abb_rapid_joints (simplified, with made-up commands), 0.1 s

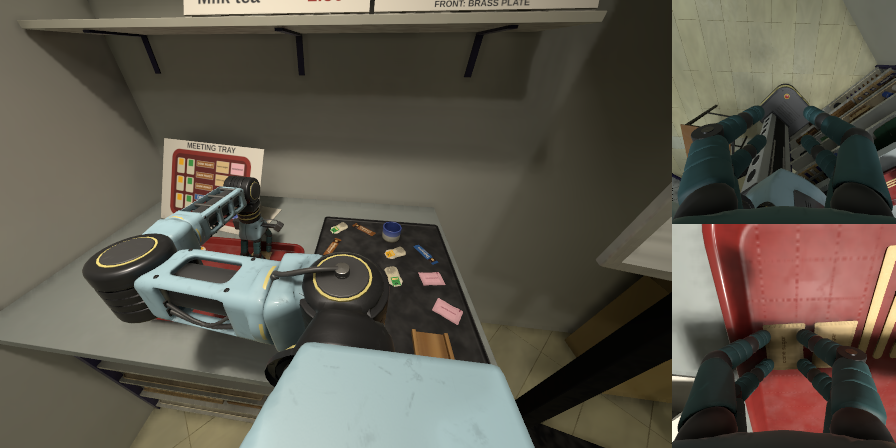R joints 88 -2 95 95 93 84 -2, 357 -561 821, 0 0 -100, 2 100 0, 26, tips 19 -21 131, 19 21 132, -19 23 131, -19 -20 132. L joints 27 117 13 133 -44 101 -1, 265 289 1070, 0 0 -100, 71 -70 0, 40, tips 19 28 131, 19 -28 131, -19 -28 131, -19 28 131. Torso joints 598. Base. Head -83 37. Camera 63 -86 1313, 10 -79 -60, -99 -12 0
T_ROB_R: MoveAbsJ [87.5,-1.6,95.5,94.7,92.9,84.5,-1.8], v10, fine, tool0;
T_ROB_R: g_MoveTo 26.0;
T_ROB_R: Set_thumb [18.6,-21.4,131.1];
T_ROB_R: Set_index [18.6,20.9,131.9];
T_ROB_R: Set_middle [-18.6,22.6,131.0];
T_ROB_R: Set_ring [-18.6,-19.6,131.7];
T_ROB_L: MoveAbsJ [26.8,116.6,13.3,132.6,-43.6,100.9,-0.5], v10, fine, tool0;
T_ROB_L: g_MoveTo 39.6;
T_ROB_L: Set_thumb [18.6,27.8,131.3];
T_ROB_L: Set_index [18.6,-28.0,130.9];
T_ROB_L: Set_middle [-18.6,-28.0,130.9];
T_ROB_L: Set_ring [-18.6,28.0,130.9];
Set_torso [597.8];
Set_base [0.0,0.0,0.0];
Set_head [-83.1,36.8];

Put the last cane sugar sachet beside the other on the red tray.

T_ROB_R: MoveAbsJ [87.5,-1.7,95.6,94.7,93.0,84.4,-1.9], v10, fine, tool0;
T_ROB_R: g_MoveTo 23.5;
T_ROB_R: Set_thumb [18.6,-23.4,131.1];
T_ROB_R: Set_index [18.6,20.9,130.9];
T_ROB_R: Set_middle [-18.6,23.6,131.0];
T_ROB_R: Set_ring [-18.6,-21.6,130.7];
T_ROB_L: g_MoveTo 39.8;
T_ROB_L: Set_thumb [18.6,28.0,131.3];
T_ROB_L: Set_index [18.6,-28.3,131.5];
T_ROB_L: Set_middle [-18.6,-28.2,131.5];
T_ROB_L: Set_ring [-18.6,28.2,131.5];
